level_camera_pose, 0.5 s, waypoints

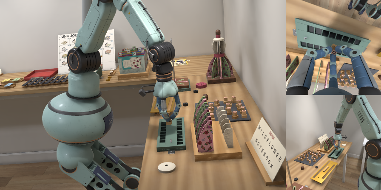R 39 523 1284, 1 100 1, 32 -1 95, 11, tips 0 -12 147, 13 7 147, -12 6 147. Base. Camera 604, -4 31 95, 99 11 0
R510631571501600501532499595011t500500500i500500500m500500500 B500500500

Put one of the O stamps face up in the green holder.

R502635556500600501510500600000i490499496m510498495
